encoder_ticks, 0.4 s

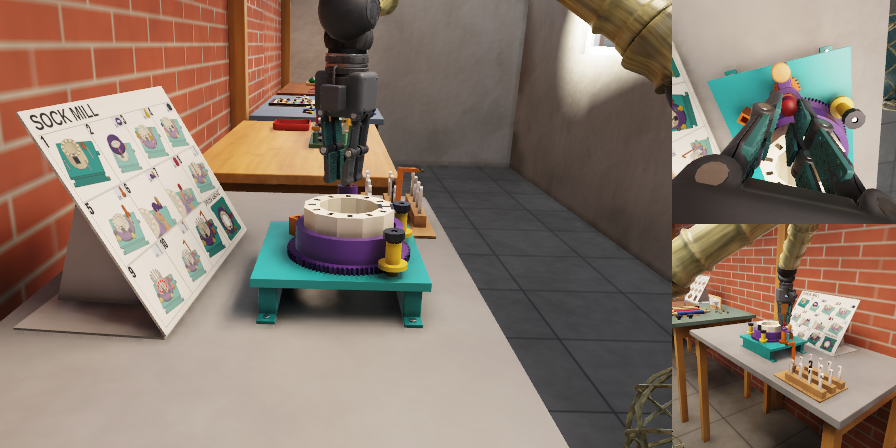R joints 133 32 46 112 -60 -64 -4, 673 -121 160, 0 0 -100, -89 46 0, 16. Torso joints 546. Base. Camera 657 751 346, 3 -95 -30, -100 -4 3
3564,2418,2576,3325,1360,1316,2007,16,546,0,0,2048

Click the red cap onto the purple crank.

3553,2413,2566,3327,1350,1333,2012,8,546,0,0,2048
